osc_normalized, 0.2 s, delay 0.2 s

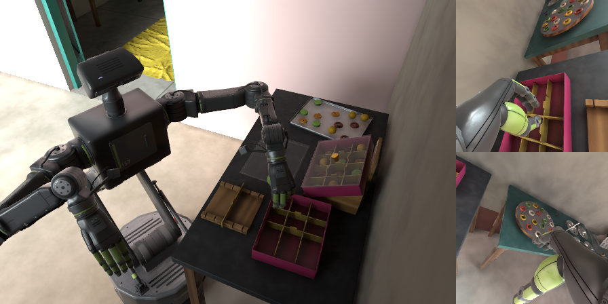R 424 -250 238, 0 0 -100, 100 0 0, 96, tips 15 -12 123, 21 106 124, 4 106 125, -13 107 122, -28 104 102. L 552 243 139, 8 -3 -100, -85 51 -8, 14, tips 15 -32 124, 23 -61 126, 6 -62 126, -10 -40 66, -21 -39 59. Base. Camera 990 -346 1053, -54 48 -69, 67 74 -2

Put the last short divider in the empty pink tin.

[0.000, 0.000, 0.000, 0.000, 0.000, 0.000, -1.00, 0.000, 0.000, 0.000, 0.000, 0.000, 0.000, 0.000, 0.000, 0.000, 0.000, 0.000, 0.000, 0.000, 0.000, 0.000, -0.147, -0.050, -0.011, -0.009, 0.001, 0.223, 0.72, 0.000, 0.000, 0.000, 0.000, 0.000, 0.000, 0.000, 0.000, 0.000, 0.000, 0.000, 0.000, 0.000, 0.000, 0.000, 0.000, 0.000, 0.000]
